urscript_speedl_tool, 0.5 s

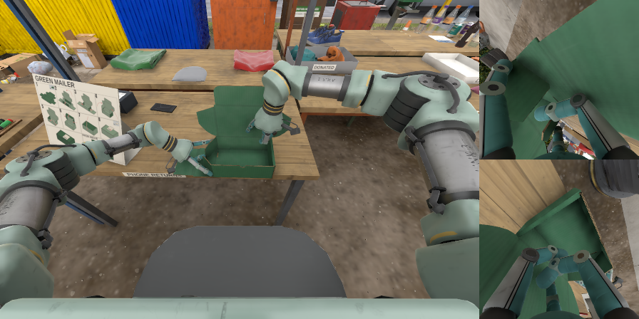R 84 447 455, -8 99 8, -90 -4 -43, 54, tips 0 7 133, -17 -11 96, -75 20 149. L -145 577 467, 70 71 4, -71 69 9, 127, tips 0 -29 109, 72 -44 146, -86 -53 137. Base. Head 0 50. Camera 1379, 0 77 64, 100 0 0

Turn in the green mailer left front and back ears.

speedl(in_tool([-0.050, 0.038, 0.011, -0.23, -0.19, -0.34]), a=5) # right
rq_move(157) # right
set_thumb([0.000, 0.000, 0.000]) # right
set_index([0.000, 0.000, 0.000]) # right
set_middle([0.000, 0.000, 0.000]) # right
speedl(in_tool([0.000, 0.000, 0.000, 0.00, 0.00, 0.00]), a=5) # left
rq_move(58) # left
set_thumb([0.000, 0.000, 0.000]) # left
set_index([-0.003, -0.001, 0.000]) # left
set_middle([0.002, -0.002, -0.001]) # left
set_base([0.000, 0.000, 0.000])
set_head([0.00, 0.00])
